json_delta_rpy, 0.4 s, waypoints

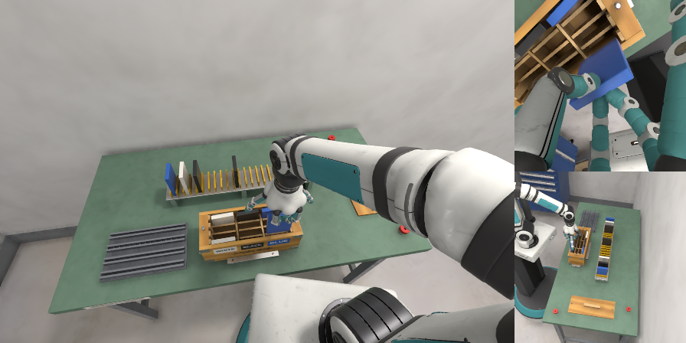R 325 164 246, 1 0 -100, -96 -27 -1, 11, tips 0 -14 146, 94 -30 144, 8 11 147, -8 11 146, -89 -29 145. Base. Camera 15 196 826, 61 7 -79, 12 -99 0

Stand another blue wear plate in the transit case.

{"arm": {"position": {"x": -0.8, "y": -0.2, "z": -42.0}, "rotation": {"roll": 0.0, "pitch": -0.5, "yaw": -0.5}, "grip": 0.00, "thumb": {"thumb_x": 0.0, "thumb_y": 15.1, "thumb_z": -9.4}, "index": {"index_x": -0.1, "index_y": -0.1, "index_z": 0.1}, "middle": {"middle_x": -4.0, "middle_y": -13.0, "middle_z": -7.0}, "ring": {"ring_x": 3.0, "ring_y": -12.0, "ring_z": -6.0}, "little": {"little_x": 0.1, "little_y": 0.0, "little_z": 0.1}}, "base": {"forward": -0.1, "left": 0.2, "turn_left": 0.0}}
